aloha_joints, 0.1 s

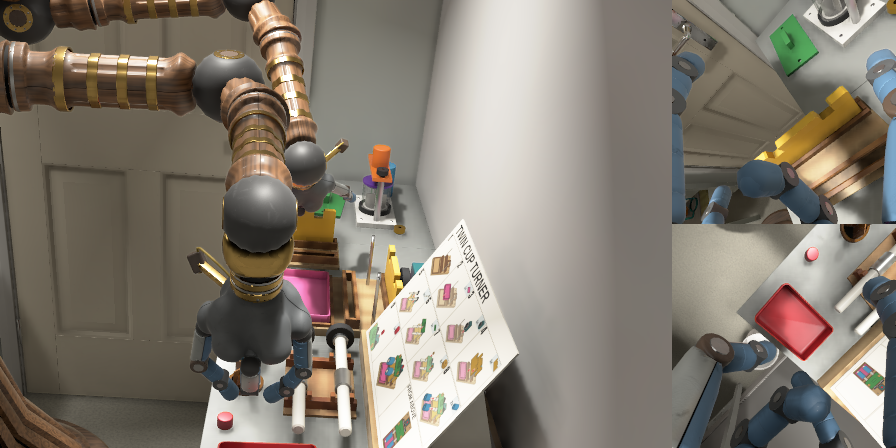R joints -11 91 92 97 -90 -100 -86, 603 -544 203, 0 21 -98, 100 -1 0, 30, tips 0 -25 179, 109 0 179, 0 25 179, 26 0 113. L joints 10 102 -127 92 -91 107 76, 664 203 153, 1 82 -57, 100 -1 0, 195, tips 0 113 178, 110 0 179, 0 -107 179, 26 0 114. Torso joints 360. Base. Camera 627 -1335 826, 7 90 -43, 100 -3 9
[0.178, 1.778, -2.211, 1.609, -1.595, 1.868, 1.331, 1.00, 0.000, 0.113, 0.178, 0.110, 0.000, 0.179, 0.000, -0.107, 0.179, 0.026, 0.000, 0.114, -0.199, 1.597, 1.605, 1.701, -1.574, -1.743, -1.494, 0.15, 0.000, -0.025, 0.179, 0.109, 0.000, 0.179, 0.000, 0.025, 0.179, 0.026, 0.000, 0.113, 0.360, 0.000, 0.000, 0.000]

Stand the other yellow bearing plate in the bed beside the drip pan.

[0.182, 1.766, -2.221, 1.611, -1.605, 1.858, 1.336, 1.00, 0.000, 0.113, 0.178, 0.110, 0.000, 0.179, 0.000, -0.108, 0.179, 0.026, 0.000, 0.114, -0.199, 1.597, 1.605, 1.701, -1.574, -1.743, -1.493, 0.15, 0.000, -0.024, 0.179, 0.109, 0.000, 0.179, 0.000, 0.025, 0.179, 0.026, 0.000, 0.113, 0.360, 0.000, 0.000, 0.000]
